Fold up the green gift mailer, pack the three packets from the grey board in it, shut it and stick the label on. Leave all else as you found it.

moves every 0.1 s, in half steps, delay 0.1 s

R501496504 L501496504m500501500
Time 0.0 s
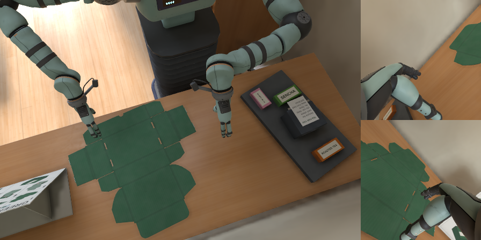C570 R408713329500600500530500405081t513490603i518589604m503590605e364621393 L526688320500600500470500595081t513510603i518411604m503411605e582645383

R525494497498494501500t500505501i500495501m500495500 L498500513500510500500t500494501i500506501m500506500
R559492487498482501500 L495506527499526498500t500489501i500511501m500512500
R586490479496472501500t500504501i500495501m500495500 L495512538499536498500t500489501i500512501m500512500
R600490476496470501500t500505500i500496500m500495500 L495512540499540498500t500488500i500511500m500512500
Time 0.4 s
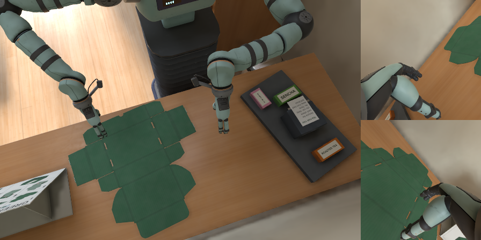C570 R416713326500600499539500408078t513494604i518584605m503585605e364626392 L525689323501600500482501598072t513503605i518419606m503419605e585646385

R604490477496468501500t500505501i500497501m500499500 L494512541499540498500t500489500i500511500m500512500
R604488475496468501500t500514501i500492501m500496500 L493510539499540498500t500488500i500511500m500512500
R601488474496468501500t500503500i500499500m500499500 L493510539501540497500t500496500i500501500m500501500
R601488474496468501500t500509501i500494500m500496500 L494512541501538497500t501486498i500507499m500504499
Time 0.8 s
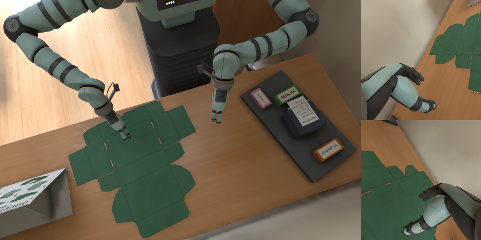C570 R438711321498600497560498420065t513502605i518578606m503582605e367643384 L523692332503600498513501599045t513490605i518432606m504433605e591650390

R602490475496468499500t500494499i500503499m500499500 L494512541499538498500t500497500i500503500m500503500
R602490475496470499500 L494510541499538498500t500499500i500501500m500501500
R602488475496470501500m500501500 L494510541499540498500t500491499i500508499m500505500
R602488475496468501500 L494512541499540498500t500501500i500501500m500501500
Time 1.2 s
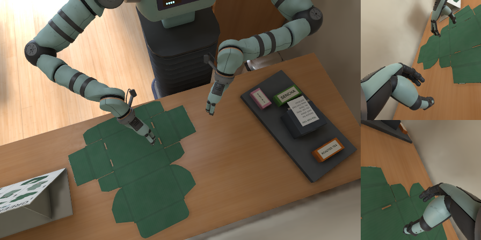C570 R461710315499600494577497437067t513500605i518579606m503580605e378655370 L521695340505600497542501591039t513485604i518435605m504434605e596652394

R602490475496468499500i500501500 L494512541501538497500
R599490474496470499500 L493512539501538497500
R599490474496470501500 L491512539499540498500
R600490476496468501500 L494510541499540498500
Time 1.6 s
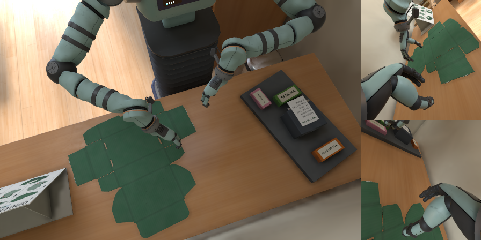C570 R483708309499600491590497457070t513498604i518581605m503581605e395661357 L519698348505600495567500574037t513485604i518436605m504436605e600653398

R602490475496468499500 L494510541501538497500
R599490474494470500500 L493512539501538496500
R599490474494470502500 L491512539499540496500
R600490476496470501500 L492510541499540498500
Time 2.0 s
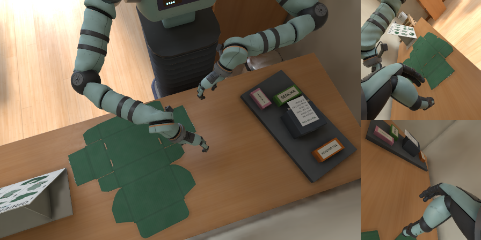C570 R506707303501599489598497480070t513498604i518581605m503581605e416662348 L518701357506600493586498551037t513485604i518436605m504436605e602653400

R594490476496472499500 L494510541501540497500
R582490479496474499500 L493512539501538497500
R555492486496482499500 L492508531499528498500
R520496497 L495502515500512500500
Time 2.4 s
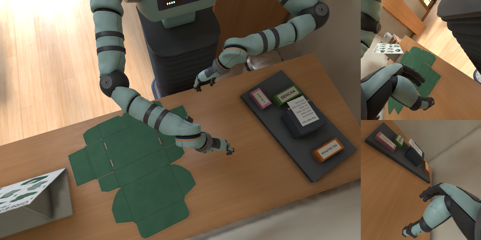C570 R526705298503599487600498502070t513498604i518581605m503581605e440660344 L516704365506599491597497525037t513485604i518436605m504436605e603653401

hold
hold
hold
hold
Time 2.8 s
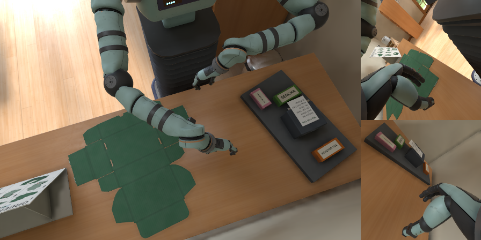C570 R527706298503599486600497503070t513498604i518581605m503581605e443660344 L515705365505599491598497522037t513485604i518436605m504436605e603653401

L501496502
R499494503 L501494504
hold
hold
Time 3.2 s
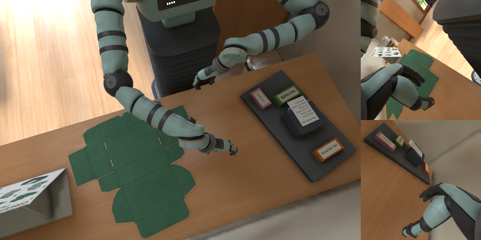C570 R527705298503599486600497503070t513498604i518581605m503581605e443660344 L516704366505599491598497522037t513485604i518436605m504436605e603653401

hold
R499496503
B499495501
B497487504
B494478507
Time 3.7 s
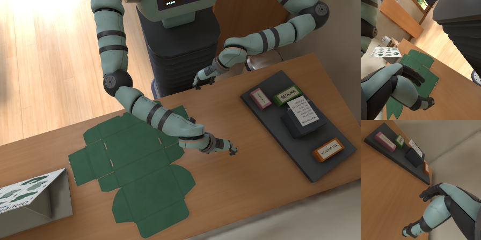C570 R526705298503599486600498503070t513498604i518581605m503581605e442660344 L515704366505599491597497522037t513485604i518436605m504436605e602653401

B492470509
B490462511
R492496503 B489455513
B487450515
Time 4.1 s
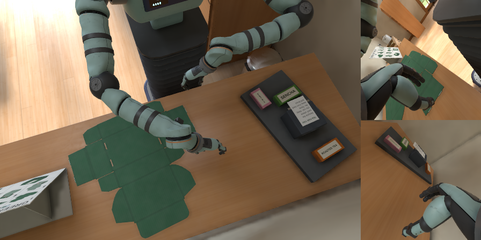C570 R515705298504599486600497506070t513498604i518581605m503581605e432660342 L502704366506599491597497525037t513485604i518436605m504436605e590653403

L498498501 B486445517
B485440518
B484436519
B483434519
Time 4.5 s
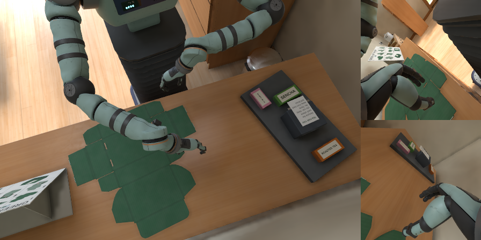C570 R497705298504599486599497511070t513498604i518581605m503581605e413660338 L481704365506599491595497530037t513485604i518436605m504436605e568653407

B483433520
B484434520
B484435519
B484437518
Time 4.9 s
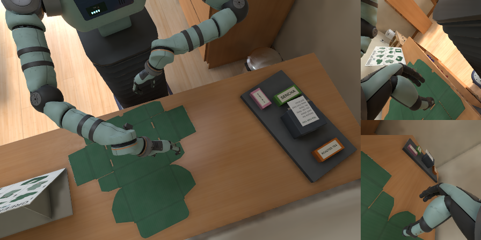C570 R475705296505599487598497517070t513498604i518581605m503581605e389660331 L454704362507599492593497536037t513485604i518436605m504436605e539653410

B485441518
B487446517
B488451515
R503498503501500502500 B489457512
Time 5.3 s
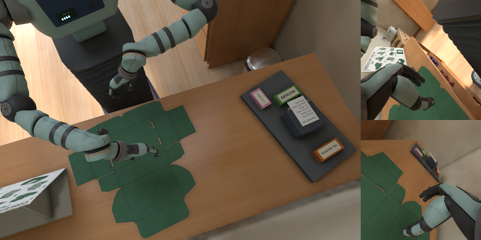C570 R456705294506599487597497523070t513498604i518581605m503581605e368660324 L432704358507599492591497541037t513485604i518436605m504436605e514653410

B491464510
B493472508
B495480506
B497489504
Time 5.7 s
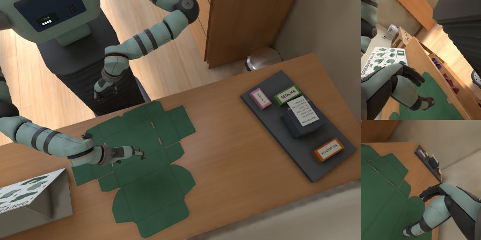C570 R446705292506599488597497525070t513498604i518581605m503581605e356660318 L420704355508599492590496544037t513485604i518436605m504436605e498653410

hold
hold
hold
hold
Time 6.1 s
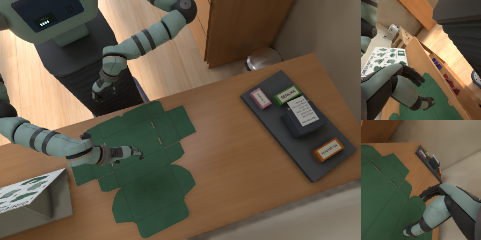C570 R445705292506599487597498526070t513498604i518581605m503581605e354660318 L419704355507599492590497544037t513485604i518436605m504436605e496653410

hold
hold
hold
hold
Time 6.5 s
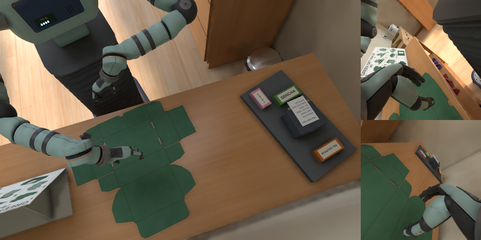C570 R445705292506599487597498526070t513498604i518581605m503581605e354660317 L419704355507599492590497544037t513485604i518436605m504436605e496653410

hold
R499500503 L499500503
R499514503e505526502 L499512503e502506495
R498532501e505552502 L498530501e507520489
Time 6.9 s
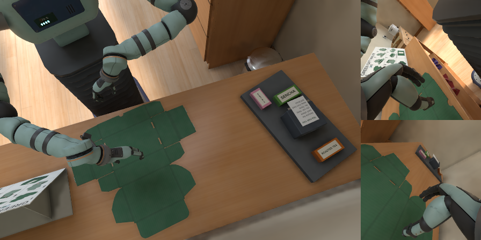C570 R445706292506599487597498526070t513498604i518581605m503581605e354660318 L419705355507599492590497544037t513485604i518436605m504436605e496653410

R498546501e504566499 L498544501e508534486
R498550501e503564497 L500550500e506538487
R498546501e503558497 L500544500e506538487
R499534503500500500500e502552493 L498536501500500500500e506534487
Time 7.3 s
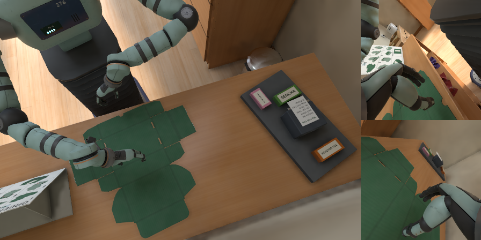C570 R445717292506599488597498526070t513498604i518581605m503581605e354673318 L419716355507599492590497544037t513485604i518436605m504436605e497660408

R497526503e500548489 L497530503e507530485
R497514503e497542486 L497518503e509522484
Le507504489
R499494503
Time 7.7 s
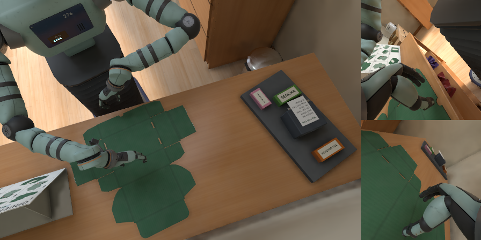C570 R445723292505599488597498526070t513498604i518581605m503581605e353684315 L419722355507599493590497544037t513485604i518436605m504436605e499666405

R499492503 L499494503
hold
hold
R505536507 L501512504
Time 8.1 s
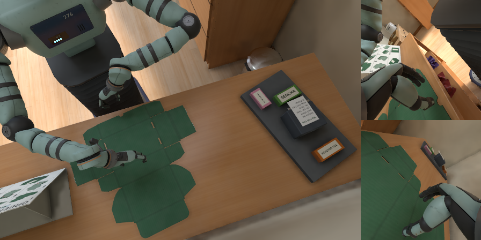C570 R445722292506599488597498526070t513498604i518581605m503581605e353684315 L419721355507599492590497544037t513485604i518436605m504436605e499665404

R508570510499498498500 L503526508499500498500
R505572509 L503534508
R502558506 L500536506
R499540503 L497534503
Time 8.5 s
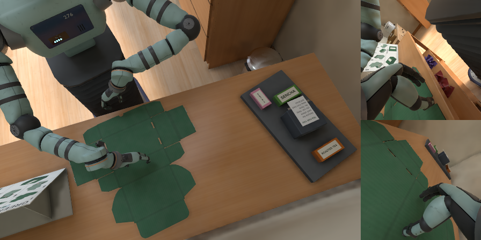C570 R446735293506599488596497527070t513498604i518581605m503581605e355689318 L420727356508599492590496544037t513485604i518436605m504436605e499669406

R497524503 L497532503
R496514501 L499528503
R499508503 L498522501
R498506501
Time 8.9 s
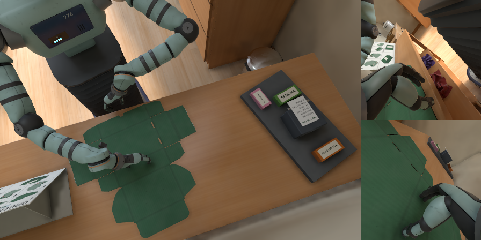C570 R447740293507599487596497527071t512497604i518581605m503581605e356692320 L419734357508599492590496544037t513485604i518436605m504436605e498674407

L500502500
hold
hold
hold
Rt501502501
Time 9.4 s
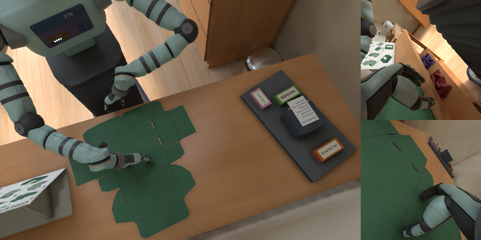C570 R447741293506599487596498527071t512497604i518581605m503581605e356691320 L420735356508599492590496544037t513485604i518436605m504436605e497675407

hold
L497496499
hold
Rt501502500
R496506501
hold
L499508498501498502500
R496508499t501503501 L502522493505498502500
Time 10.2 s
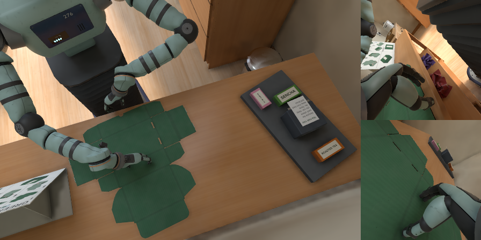C570 R447741294505599487596498527071t512497604i518581605m503581605e357691320 L419735356508599492590496544037t513485604i518436605m504436605e497675407

R496510499t502503501 L502528489508500504500
L503522490505500502500
L505512490503500501500
L504504488
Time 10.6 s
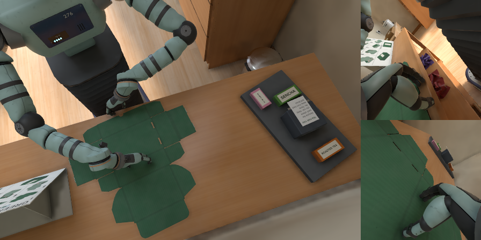C570 R447741294505599487596498527071t512497605i518581605m503581605e357691320 L420741355506600496589497545037t513485604i518436605m504436605e496677406

Rt502503500 L507500489495500504500
L506496493486502509500
Rt503504500 L504494499480504509500i500499500
R497510499501500497500 L504494501479504508500m499500500
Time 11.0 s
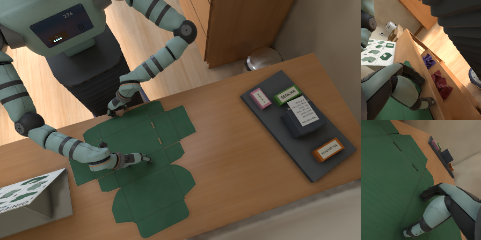C570 R447741294505599487596499527071t512497604i518581605m503581605e357691321 L421741353501600492590502544037t513485604i518436605m504436605e497678408

Ri500499500 L504494499481504507500
Rt503504501 L504494499482504509500
L506494498482506509500m498500500
L505496496483508506500
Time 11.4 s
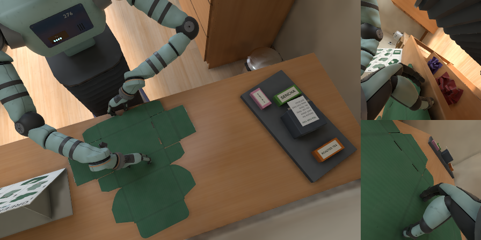C570 R447741293505599487596498527071t512497604i518581605m503581605e357691321 L421740353495597478591514539037t513485604i518436605m504436605e499681415

Rt503505501 L504496494483510506500
Rt504505501 L506496493483510506500
Ri501499500 L506496493482512504500m498500501
L506496493484512502500
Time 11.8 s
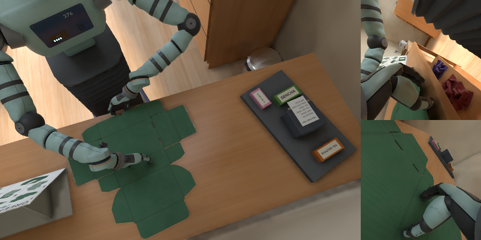C570 R447741293505599487596498527071t512497604i517581605m503581605e357691321 L422739353488593467593523530037t513485604i518436605m504436605e501680418

Rt505506502 L504496494485514501500
L504498492487514498500
R492510514504498499500 L504500494483514495500t499500500m498500500
R487512535507494502500i501499500 L502502499478518493500
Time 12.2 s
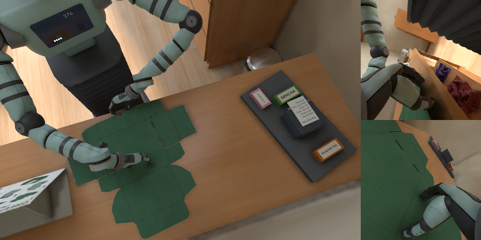C570 R447741293505599487596499527071t511497605i518581605m503581605e357691321 L423739352483589458595526517037t515485604i518436605m504436606e502674416

R486512550511492502500t508505501 L502502499475512490500t496501500e501512515
R489514551515492505500t509505501i502498501 L499498498474502493500t494502500m501500500
R491518544518492508500t513505501i502498501 L493494494475494490500t492504501
R489520529520494508500t514505501i502497501 L496486489477486485500t491505501
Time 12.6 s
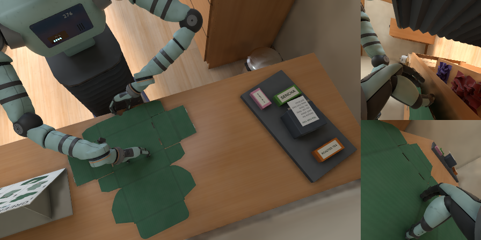C570 R445741302503600493595499532071t507498604i517582605m503581605e355693321 L423739352485582444597522506034t518482604i518436605m502436606e502678420

R492520518515496507500t514505501 L503478480484478480500t490503500
R493520511t515505501 L506468470494476479500t489503500
R494520507 L514462457507478478500t488502499
Rm503499502 L523460440522482484500t488501499
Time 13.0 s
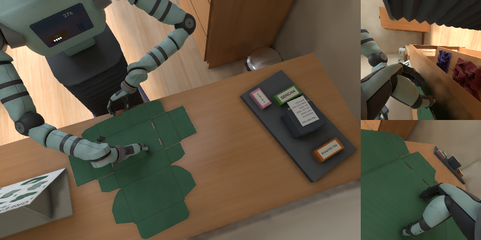C570 R444741306500600502594500534070t514498605i518580605m501581604e356692321 L423735349503577436598511517038t517486605i518436605m503435604e496694431

Rt508505500 L529466428533486492500t487501498
Rt507505500m503498502 L538480418538488499500
R497520497503500503500t506504500i500501500m503498502 L542500417537488503500t494495499i500502500m501497504
Rt504504500i499501500 L539520422534490505500t498490499i500505500m502498504
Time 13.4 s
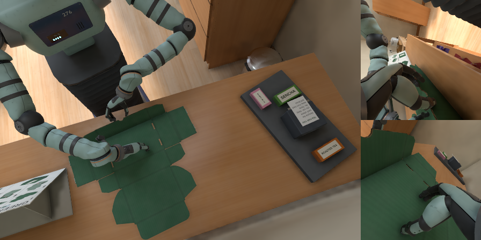C570 R443741306500600502594499535069t517499605i519579606m503582605e356692321 L428725338511587452596503528039t515488605i518436605m502437601e497684414

Rt502504501m502497502 L530516436525492506500t503487498i500508499m501501500
Rt500504501i499501500 L520514455516494503500t502502500i500499500m500502500
Rt498504501 L513514472509496501500i500496500
Rt497504501 L509510484504498501500t500508501
